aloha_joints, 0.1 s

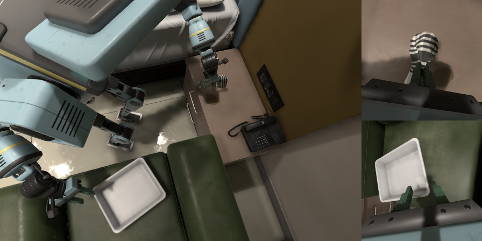R joints -34 -6 45 133 -121 46 0, 111 -455 155, 53 -12 -84, -64 -71 -30, 48. L joints 89 43 -93 86 41 -61 -91, 551 299 67, 30 16 -94, 46 -89 -1, 7. Torso joints 285. Camera 434 -341 1049, -2 33 -94, 97 23 6
[1.558, 0.744, -1.621, 1.506, 0.715, -1.060, -1.590, 0.07, -0.597, -0.104, 0.786, 2.321, -2.105, 0.809, -0.005, 0.44, 0.285]

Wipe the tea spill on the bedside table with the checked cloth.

[1.565, 0.624, -1.617, 1.460, 0.704, -1.122, -1.544, 0.05, -0.596, -0.103, 0.785, 2.320, -2.105, 0.809, -0.006, 0.44, 0.286]
